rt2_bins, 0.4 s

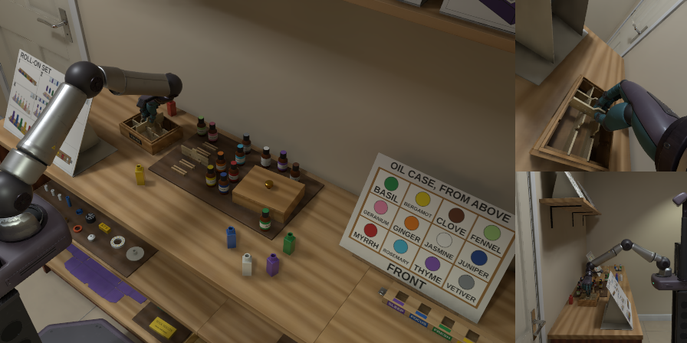R 682 164 75, 3 9 -100, 14 99 9, 0, tips 15 39 124, 24 53 125, 6 54 125, -10 42 56, -22 42 51. Base. Camera -330 -1042 1207, 60 43 -67, 59 -80 2

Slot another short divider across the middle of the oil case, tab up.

0 128 128 120 128 128 128 255 128 128 128 128 128 128 128 128 128 128 128 128 128 128 128 128 128 128
